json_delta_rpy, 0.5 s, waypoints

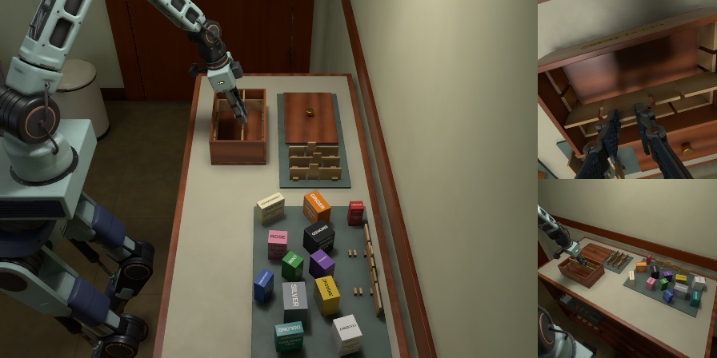R 471 330 112, 31 2 -95, 1 100 2, 23. Base. Camera 528 -906 1077, 1 71 -71, 100 -1 1

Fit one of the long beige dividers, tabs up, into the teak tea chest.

{"arm": {"position": {"x": -0.1, "y": 0.7, "z": -21.7}, "rotation": {"roll": -0.5, "pitch": 0.0, "yaw": 0.0}, "grip": 0.08}, "base": {"forward": -0.6, "left": 0.4, "turn_left": 0.0}}
